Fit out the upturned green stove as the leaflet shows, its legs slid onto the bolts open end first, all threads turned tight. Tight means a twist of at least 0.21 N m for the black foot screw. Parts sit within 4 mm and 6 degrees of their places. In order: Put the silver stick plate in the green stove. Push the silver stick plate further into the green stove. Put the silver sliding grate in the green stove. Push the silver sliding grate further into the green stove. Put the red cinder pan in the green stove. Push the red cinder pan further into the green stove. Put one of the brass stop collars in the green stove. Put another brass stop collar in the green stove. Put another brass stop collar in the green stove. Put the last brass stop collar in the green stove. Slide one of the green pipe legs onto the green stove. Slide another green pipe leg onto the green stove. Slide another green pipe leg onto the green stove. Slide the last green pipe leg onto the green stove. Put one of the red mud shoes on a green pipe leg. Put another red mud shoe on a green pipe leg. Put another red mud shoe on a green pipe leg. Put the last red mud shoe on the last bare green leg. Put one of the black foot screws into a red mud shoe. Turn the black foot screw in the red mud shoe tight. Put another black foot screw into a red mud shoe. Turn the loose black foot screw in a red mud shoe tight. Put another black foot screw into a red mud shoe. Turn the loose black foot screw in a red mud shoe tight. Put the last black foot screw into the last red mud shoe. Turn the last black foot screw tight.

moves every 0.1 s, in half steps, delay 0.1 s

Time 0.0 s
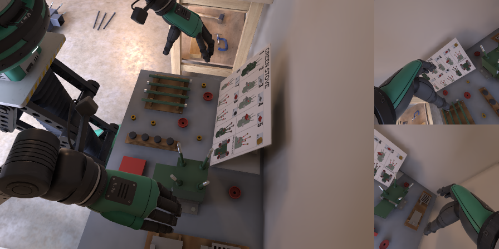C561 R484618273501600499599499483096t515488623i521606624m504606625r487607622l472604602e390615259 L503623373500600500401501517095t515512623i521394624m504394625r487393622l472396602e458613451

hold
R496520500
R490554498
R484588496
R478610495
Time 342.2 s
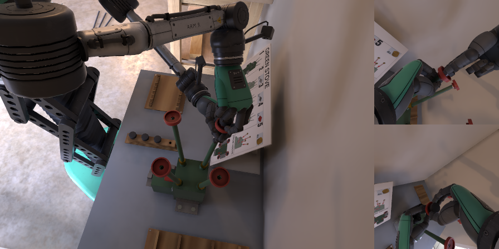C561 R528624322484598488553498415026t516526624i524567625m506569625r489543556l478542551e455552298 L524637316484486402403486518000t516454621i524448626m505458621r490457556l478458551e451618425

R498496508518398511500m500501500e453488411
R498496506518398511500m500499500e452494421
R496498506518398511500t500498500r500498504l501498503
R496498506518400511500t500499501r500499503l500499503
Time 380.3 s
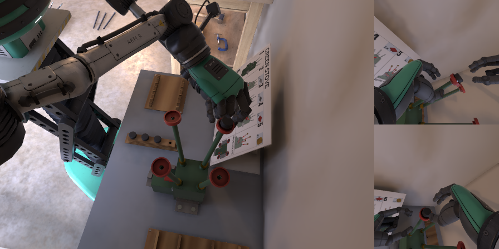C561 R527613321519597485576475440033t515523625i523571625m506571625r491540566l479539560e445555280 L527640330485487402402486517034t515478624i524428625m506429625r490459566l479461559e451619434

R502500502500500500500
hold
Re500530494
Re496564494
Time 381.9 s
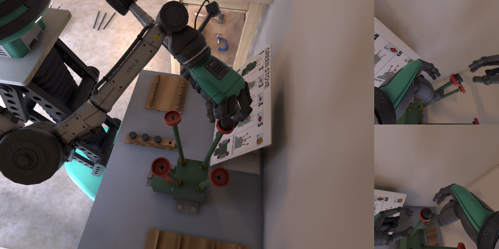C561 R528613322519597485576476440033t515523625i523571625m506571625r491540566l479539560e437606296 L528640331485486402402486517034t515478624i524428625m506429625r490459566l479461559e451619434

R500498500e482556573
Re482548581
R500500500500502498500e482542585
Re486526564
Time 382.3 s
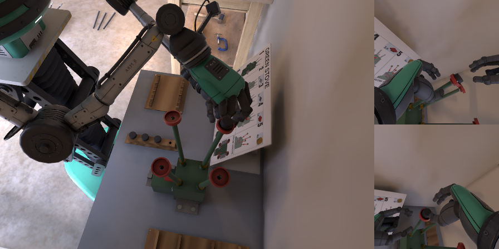C561 R528613321519597485576476440033t515523625i523571625m506571625r491540566l479539560e433617313 L528640331485486402402486517034t515478624i524428625m506429625r490459566l479461559e451619434

hold
R500498502
hold
hold
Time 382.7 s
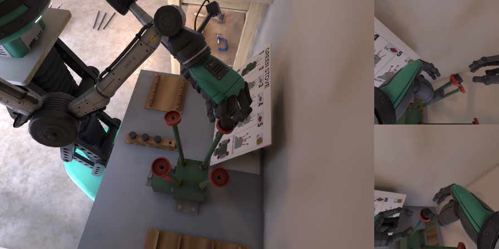C561 R528613322519597485576475439033t515523625i523571625m506571625r491540566l479539560e432618317 L528640331485486402402486517034t515478624i524428625m506429625r490459566l479461559e451619434

R487500474516502490500m500501500e477510469 L482514509518500497500t500503500i500497500m500497500
R472500447531504479500e450520433 L460530517538498495500
R460500425545506471500e424530428 L443540522552498493500
R454500413555506464500e403538453 L433546520560498492500
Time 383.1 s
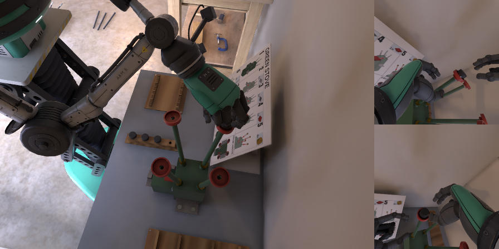C561 R524613315529596499572477434033t515523625i523571625m506571625r491540566l479539560e422622306 L522646333486505401402485513039t515480624i524426625m506426625r490459566l479461559e452617446

R453502407557506462500e393538477 L429552522566498494500e556426564
R455504409557508462500 L431556524568498494500e561420534
R455510411555508462500 L431562524568498494500e556430504
R458516415555508462500 L431562522568498494500
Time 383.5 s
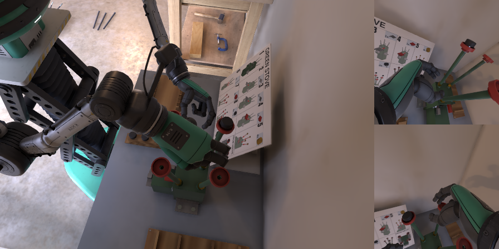C561 R515613297555576535564489424033t515523625i523571625m506572625r491540566l479539560e400629304 L507659339490551415401486503040t515481624i524425625m506426625r490459566l479461559e463602455

R462528423557508462500 L429560520570500494500
R464540433557508462500e420506510 L428560516570500494500
R470554445557508462500e428500506 L428562516568498494500
R475566455555508464500e448500515 L428564514568498494500
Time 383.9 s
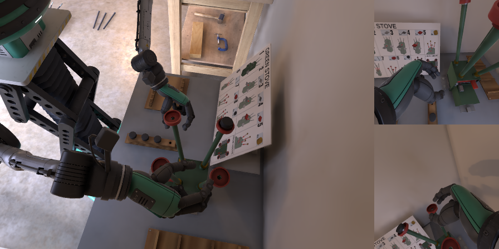C561 R508618282574538556559505419033t515523625i523571625m506572625r491540566l479539560e383631307 L492674345495586450400492495040t515481624i524425625m506426625r490459566l479461559e467600445

R483568466549508469500e464500513 L430568514568498494500
R489560478539506473500e474496499 L434568512562498496500
R494536490522504485500e486496494 L454562507542498497500
R498512498508502496500e494498498 L478554503522500499500
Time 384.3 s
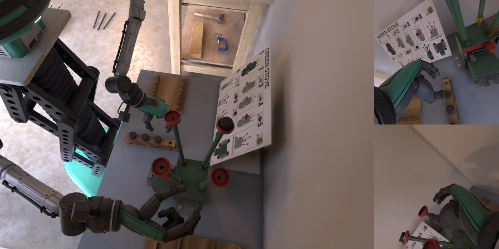C561 R505631275581501559558519421033t515523625i523571625m506572625r491540566l479539560e377631307 L477691350500600496400500491040t515481624i524425625m506426625r490459566l479461559e463605426

L492532500510500500500
hold
hold
R500498500 L500500500
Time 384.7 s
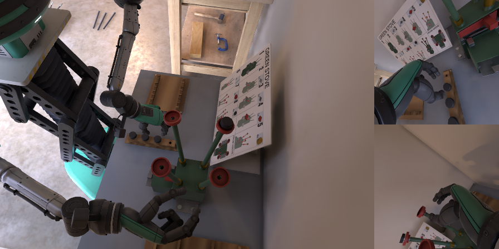C561 R505631275581500559558520421033t515523625i523571625m506572625r491540566l479539560e377631307 L476695351500600500400500491040t515481624i524425625m506426625r490459566l479461559e461607423

R500498500
R502498504 L500500502 B500499499
R504500508 L502500506 B500498498
R506500512500498500500 L504500510 B500497496
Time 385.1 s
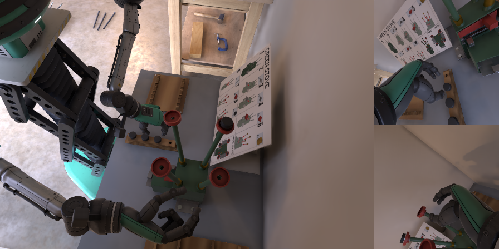C561 R505631275581500559558520421033t515523625i523571625m506572625r491540566l479539560e377631307 L476696351500600500400500491040t515481624i524425625m506426625r490459566l479461559e462607423

R510500516500496500500 L504500514500498500500 B500496494
R515500522 L507498518500496500500 B499495493
R517500526500496500500 L507498522500496500500 B499494492
R517498530 L507500526500496500500e509494518 B499492490
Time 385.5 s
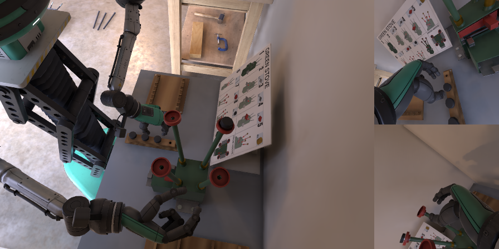C561 R505631275581500559558520421033t515523625i523571625m506572625r491540566l479539560e377631306 L477695351500600500400500491040t515481624i524425625m506426625r490459566l479461559e463607423

R519498531500496500500 L509500530500496500500e509492520 B499491489
R521500533500494500500 L511500530500496500500e509494524 B499491488
R523500537500494500500 L509500532500494500500e507496526 B500491487
R525502541500496500500 L509500536500494500500e507496526 B499490487
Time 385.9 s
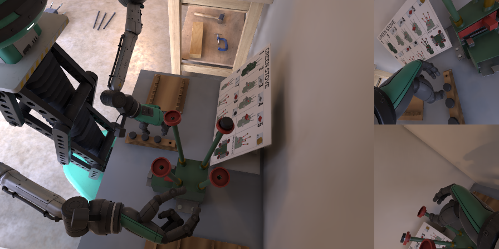C561 R505631275581500559558520421033t515523625i523571625m506572625r491540566l479539560e376632304 L476696351500600500400500491040t515481624i524425625m506426625r490459566l479461559e465606422

R525498541500496500500 L511498536500494500500 B499490487
R523498541500494500500 L511500536500494500500 B499490486
R523498539500494500500 L509500536500496500500 B499489486
R525500539500494500500 L511500536500496500500 B499489487
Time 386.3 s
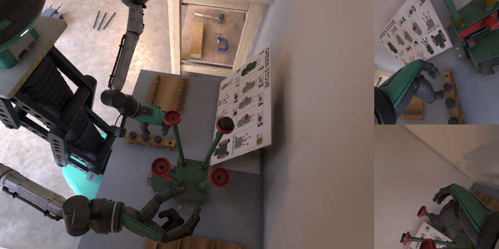C561 R505631275581500559558520421033t515523625i523571625m506572625r491540566l479539560e375633303 L476695351500600499400500491040t515481624i524425625m506426625r490459566l479461559e467604421

R523500537500494500500 L511500534500494500500 B499490487
R523500537 L509500532500494500500 B499491487
R521498535500496500500 L509500530500496500500 B499491488
R519498531500496500500 L509500528502496500500e506490516 B499492489
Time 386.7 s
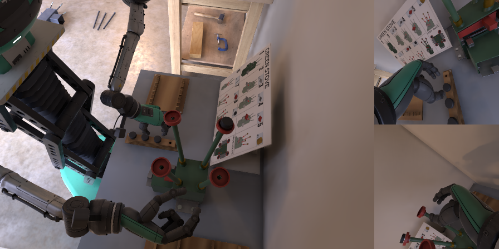C561 R505631275581500559558520421033t515523625i523571625m506572625r491540566l479539560e375633302 L477696351500600499400500491040t515481624i524425625m506426625r490459566l479461559e468604420

R517500528500496500500 L507498524502496500500 B499493491
R515500524500496500500 L507498520500496500500 B500494492
R513498520 L505500518 B500495493
R510498514500498500500 L504500514500498500500 B500496495
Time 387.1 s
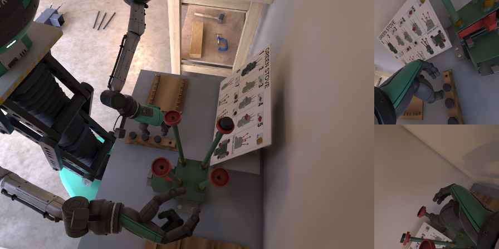C561 R505631275581500559558520421033t515523625i523571625m506572625r491540566l479539560e374633301 L476695350500600500400500491040t515481624i524425625m506426625r490459566l479461559e469602418

R506498512 L502500510 B500497497
R502500506 L500500506
L500500502
hold
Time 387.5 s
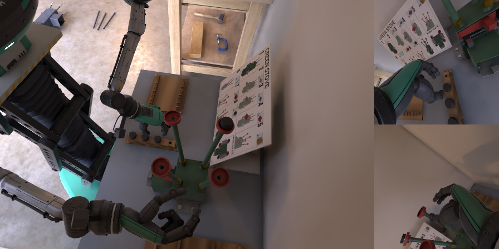C561 R505631275581500559558520421033t515523625i523571625m506572625r491540566l479539560e374633301 L476695350500600500400500491040t515481624i524425625m506426625r490459566l479461559e469602418

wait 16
R502500502 L502500502
R508500504 L508500504 B498498500
R514498506 L514500506 B495495500
R516498508 L516498508 B492493500
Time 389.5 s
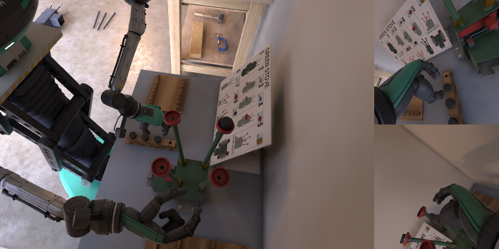C561 R506631275581500559558520421033t515523625i523571625m506572625r491540566l479539560e375633301 L477696351500600500400500491040t515481624i524425625m506426625r490459566l479461559e468602418

R514498508 L516496508 B491492500
R516498508 L518498509 B491491500
R518500509 L518500509 B492492500
R518502507 L516500508 B494494500
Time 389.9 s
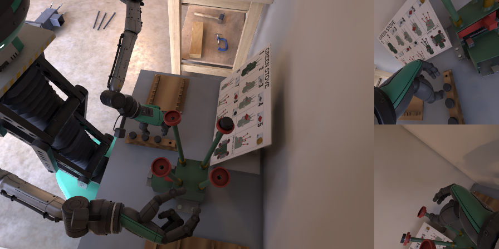C561 R504631275581500559558520421033t515523625i523571625m506572625r491540566l479539560e374633299 L476695351500600500400500491040t515481624i524425625m506426625r490459566l479461559e464601418

R512500506 L512500504 B496496500
R508500506 L508500504
R506500510 L504500508 B500499498
R508500516500498500500 L502500514500498500500 B501497495
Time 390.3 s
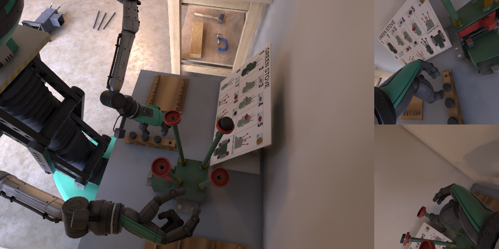C561 R505631275581500559558520421033t515523625i523571625m506572625r491540566l479539560e374633299 L476695351500600500400500491040t515481624i524425625m506426625r490459566l479461559e463600419

R513500522500496500500 L503500520500496500500 B500495492
R517500528500496500500 L505498526500494500500 B500494489
R519498535500494500500 L505498532500494500500e503490522 B500492486
R523498545500492500500 L505500540500494500500e503488524 B500491484
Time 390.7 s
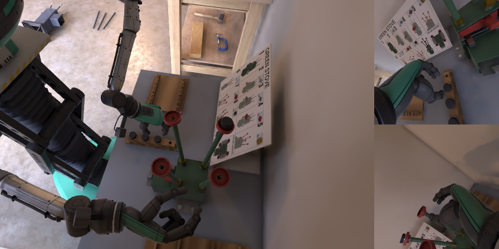C561 R505631275581500559558520421033t515523625i523571625m506572625r491540566l479539560e374633299 L477695351500600499400500490040t515481624i524425625m506426625r490459566l479461559e464599417

R525500549500492500500 L507500544500494500500 B500490482
R530500555500492500500 L507500548500492500500 B501489480
R532498559500492500500 L507500550500492500500 B501488479
R532500561500492500500 L509500552502490500500 B500488478
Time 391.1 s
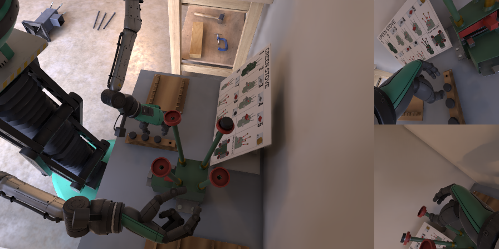C561 R505631275581500559558520421033t515523625i523571625m506572625r491540566l479539560e373632298 L476695351500600499400500491040t515481624i524425625m506426625r490459566l479461559e466597416

R532498561500492500500 L508500554502490500500e499486534 B500488477
R530498561500490500500 L508500554500492500500e499486534 B500488477
R530498561500490500500 L509498552500492500500e497486536 B500488478
R530500557500492500500 L507500550500492500500e497488534 B501488479
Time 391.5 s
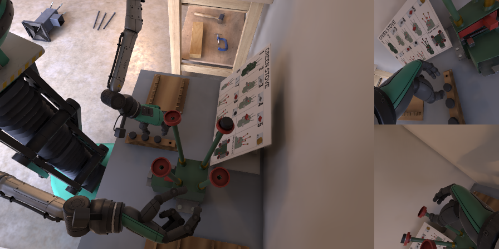C561 R505631275581500559558520421033t515523625i523571625m506572625r491540566l479539560e372631296 L476695351500600500400500491040t515481624i524425625m506426625r490459566l479461559e468594413

R530498553500492500500 L507500546500492500500 B501489481
R527502545500494500500 L509500540500492500500 B500490483
R523498541500494500500 L507500536500494500500 B500491484
R517498536 L503500532500496500500 B500492486
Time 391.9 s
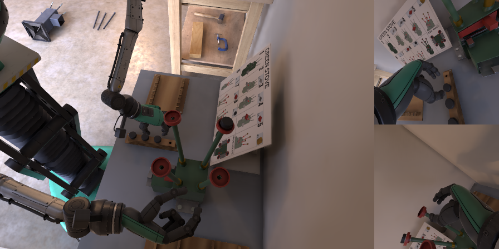C561 R505631274581499559558520421033t515523625i523571625m506572625r491540566l479539560e372630295 L476696350500600499400500491040t515481624i524425625m506426625r490459566l479461559e469592410

R513500530500496502500 L503500526500496500500 B500494490
R511500522500496500500 L505498518 B500496493
R506500512 L502500510500498500500 B500498496
L502500504
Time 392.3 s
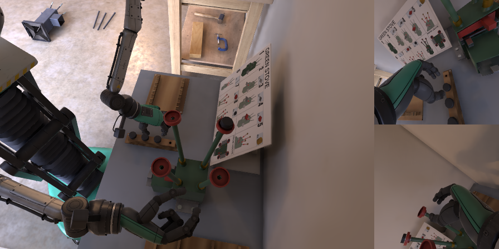C561 R505631274581499559558520421033t515523625i523571625m506572625r491540566l479539560e372629294 L476695350500600499400500491040t515481624i524425625m506426625r490459566l479461559e468591409

hold
R500498500
hold
hold
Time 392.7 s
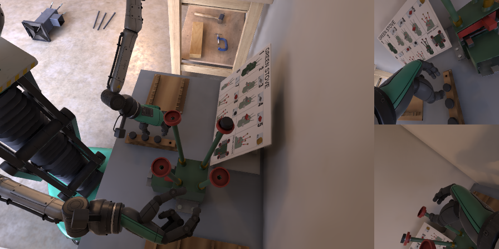C561 R505631275581499559558520421033t515523625i523571625m506572625r491540566l479539560e372629294 L476695350500600500400500491040t515481624i524425625m506426625r490459566l479461559e468591409

hold
hold
R508508510506496500500e501500478 L500506502
R517516520512492498500e505496452 L500514504
R523524519512486498500e510488430 L500520504
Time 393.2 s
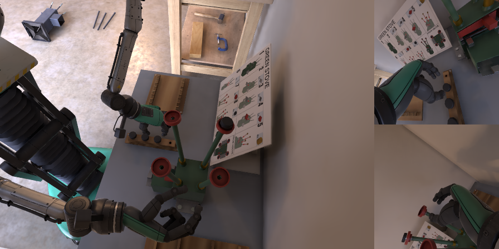C561 R507633278578495562561523425033t515523625i523571625m506572625r491540566l479539560e372629289 L476697351500600499400500491040t515481624i524425625m506426625r490459566l479461559e468592409

R525528517508482498500e522480425 L498520502
R526528509500480498500e537474451 L498522504
R532520507492476496500e553468480 L500524506
R530508515490480494500e552470495 L500524506
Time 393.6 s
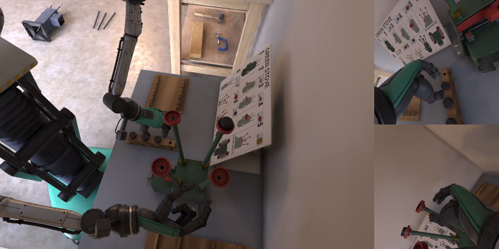C561 R513638280567494574573521435033t515523625i523571625m506572625r491540566l479539560e380623279 L476703352500600500400500491040t515481624i524425625m506426625r490459566l479461559e468594407

R523500523e532482499 L498520504
R513498518 L500512502
R504498506
R500500500
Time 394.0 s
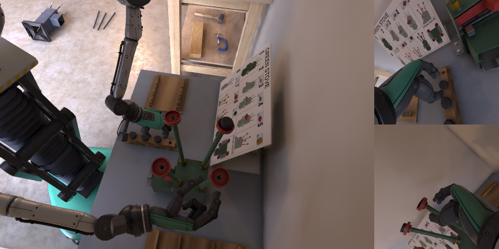C561 R516638283566495575575519436033t515523625i523571625m506572625r491540566l479539560e385621280 L476705352500600499400500491040t515481624i524425625m506426625r490459566l479461559e467596406

hold
hold
R506500506 L500508500502500500500
R514498512 L498522500
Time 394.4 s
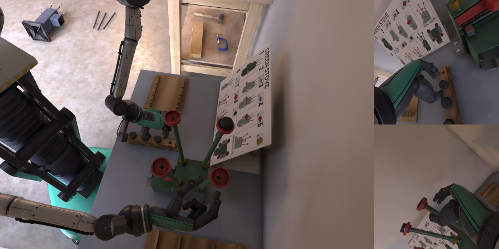C561 R516638283566495575574519436033t515523625i523571625m506572625r491540566l479539560e385620280 L476706352500600500400500491040t515481624i524425625m506426625r490459566l479461559e467596406

R521496519500498500500e520486501 L496530498
R523496527e524484501 L498530498
R523500525e522484505 L500520500
R521498521e520484509 L500508500
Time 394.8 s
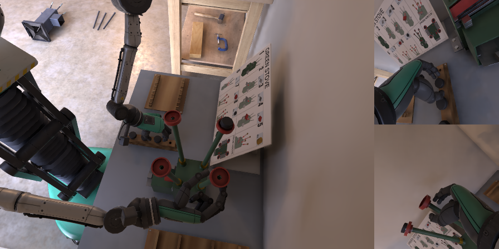C561 R521637289565495576575519437033t515523625i523571625m506572625r491540566l479539560e390617281 L476712352500600500400500491040t515481624i524425625m506426625r490459566l479461559e465600403

R512498516e512490508
Re504496502
hold
hold
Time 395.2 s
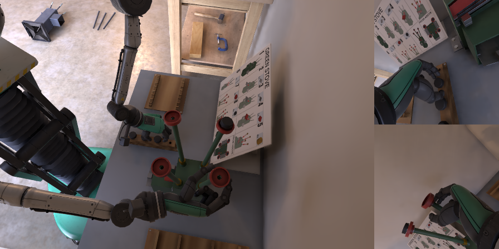C561 R522637290565495576575519437033t515523625i523571625m506572625r491540566l479539560e392616282 L476712352500600500400500491040t515481624i524425625m506426625r490459566l479461559e465600403

Rt500502500i500499500m500499500 Lt500499500m500501500
Rt500506500i500495500m500495500 Lt500494500i500506500m500506500
Lt500488500i500512500m500512500
Rt500506500i500495500m500495500 Li500512500
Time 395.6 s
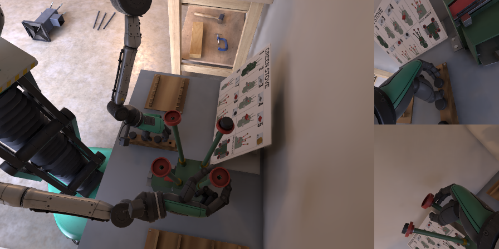C561 R522637290565495576575519437025t515527625i523567626m506568625r491540566l479539560e392616282 L476712352500600500400500491029t515475624i524431625m506431626r490459566l479461559e465600403

Rt500505500i500495500m500495500 Lt501494499i499503499m500503499
Rt500505500i500495500m500495500 Lt502481494i498507497m499508496r500500498l500500498
Rt500505500i500494500m500495500 Lt504465485i497515494m499515492r500500497
Rt500505500i500494500m500495500 Lt505461481i497520493m499520491l501500497
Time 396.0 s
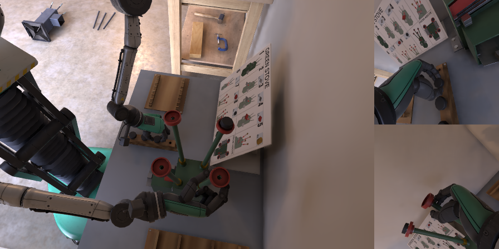C561 R522637290565495576575519437013t515533625i523561626m506562625r491540566l479539560e392616282 L476712352500600500400500491021t515470624i524434625m506435625r490459564l479461558e465600403

Rt500505500i500494500m500495500 Lm499519491r500500497
Rt500505500i500494500m500495500 Lt504462481i497522492m499521490r500500497l501499498
Rt500505500i500494500m500494500 Ll500500498
Rt500506500i500495500m500494500 Li498523491r500500497l500500498
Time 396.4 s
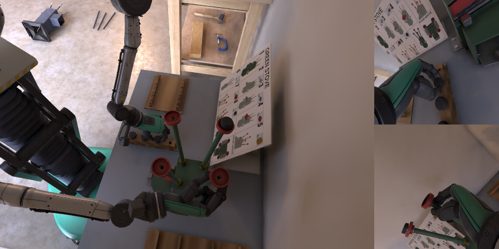C561 R522637290565495576575519437002t515538625i524555626m506556626r491540566l479539560e392616282 L476712352500600500400500491019t515469623i523434625m504436625r490459561l479460555e465600403

Rt500503499i500497499m500497499
Rt502520492i497489495m499493496r499500498l500500499 Lr500499497l500499498
Rt504535482i495481491m499487492r500500497l500500497
Rt506543473i494478488m499484489l501500497 Lt502468486i496517495m502517493r500499498l500499498
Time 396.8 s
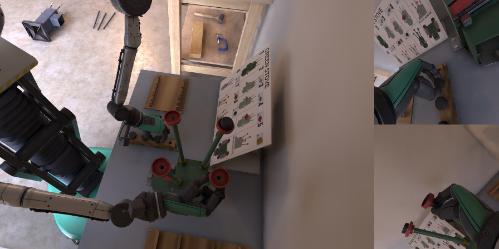C561 R522637291565495576575519437000t515543624i523552625m504548622r490540564l479539558e392616282 L476712352500600500400500491018t515469623i526435625m503436625r490459558l478460553e465600403

Rt506540475r500500497 Lt501474490i496514496m502514495r500499498l500499498
Rt506537477i495479489r500500497l501501497 Lt501475490
Rm500490493 Lt502476491i496513495m501514494r500499499l500499499
Rt505535478r500500497l500500498 Lt502478492i497513496m501513494r500499499
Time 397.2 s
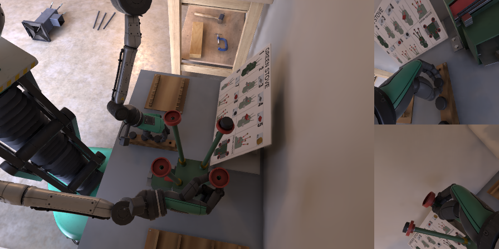C561 R523637291565495576575519437000t516545623i524552625m505546621r490540561l479540555e392616282 L476712352500600500400500491019t514470623i525435625m505435626r490458556l478459551e465600403

Rr500500497l500500498 Li497512496
Rl500500498 Lt502477492i497513496
Ri494478489r500501498l500501498 Lt502475490m500514494
Lt503472489i497515495m500515494
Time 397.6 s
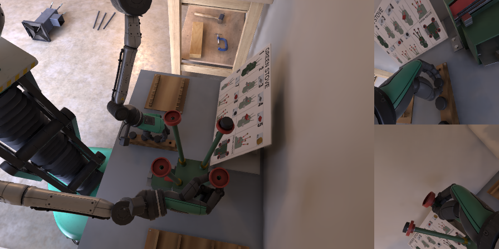C561 R523637291565495576575519437000t516545623i524552625m505546621r491540558l479540552e392616282 L476712352500600500400500491020t514470624i524435625m506435625r490457556l478458551e465600403

Rr499501499l500501499 Lt503470488i497516495m500515493
Rr499501499l500501499 L498498496m500516493
Lt503469487i497517494
Rr500501499l500501499 L500500498t503468486m499517492
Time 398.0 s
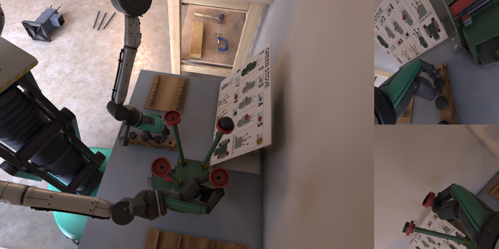C561 R523637291565495576575520437000t516545623i524552625m505546621r490541557l478541551e392616282 L476712352500600500400500491020t514470624i524435625m506435625r490457556l478458551e465600403

Rr500502499
L500494498t504467486i497517494
R496502490 L500478498t505467485i497518493m500518491
R494502488 L502458498500502502500
